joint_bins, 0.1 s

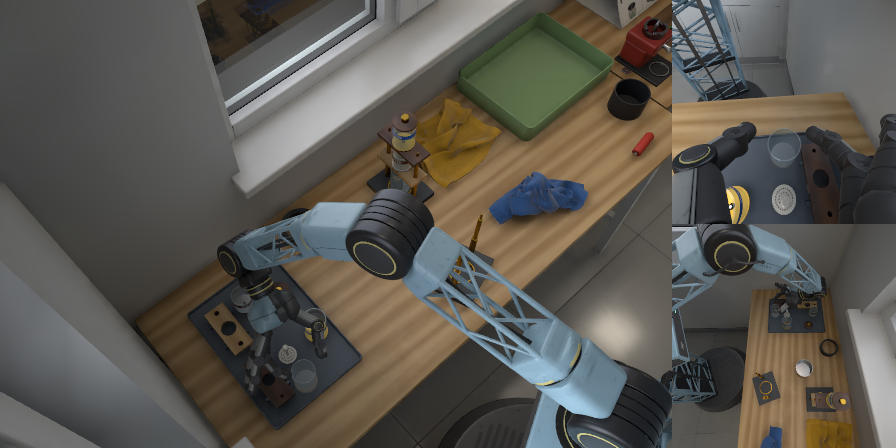R joints 9 61 7 79 18 89 -67, 661 63 135, -67 45 -59, 56 83 0, 67, tips 0 -50 176, 30 122 159, 0 40 178, -30 122 159. Torso joints 531. Camera 340 422 1564, 24 -43 -87, -91 -41 -5

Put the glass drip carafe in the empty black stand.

128 132 128 126 128 126 127 117 128 129 128 128 128 128 128 128 128 128 128 128 128
